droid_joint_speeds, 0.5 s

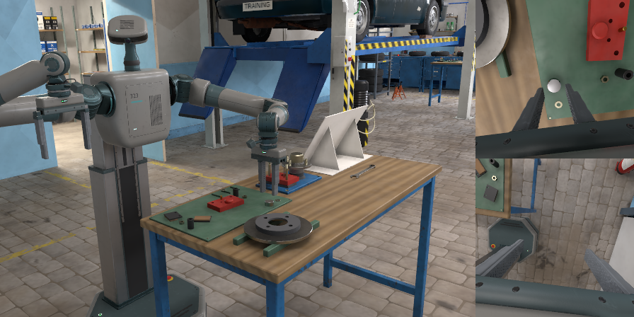R joints 48 89 -15 134 -66 113 -130, 325 -456 297, 0 0 -100, 0 -100 0, 128. L joints 74 31 -78 95 77 -94 -28, 629 151 58, 0 0 -100, -100 0 0, 45. Torso joints 740. Base. Camera 1610 -1095 621, -65 71 -27, 75 67 -3

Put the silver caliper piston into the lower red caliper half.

[0.00, 0.00, 0.00, 0.00, 0.00, 0.00, 0.00, 0.00, -0.06, -0.01, -0.03, -0.04, -0.06, 0.06, -0.03, 0.65, 0.000, 0.000, 0.000, 0.000]
